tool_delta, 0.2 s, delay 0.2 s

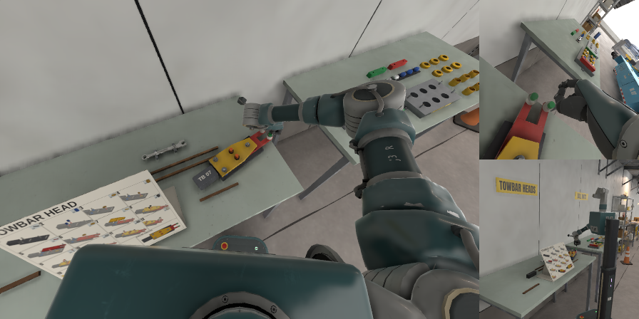R 130 636 467, 3 100 3, 85 -4 53, 0, tips 33 79 94, 28 110 121, 5 40 66, -10 37 60, -22 37 57. Base. Head 4 62. Camera 732, 0 89 46, 100 0 0

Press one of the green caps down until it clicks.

R489464498503498492500t500498500i500500500m500500498r500501499l500501497 B500500500
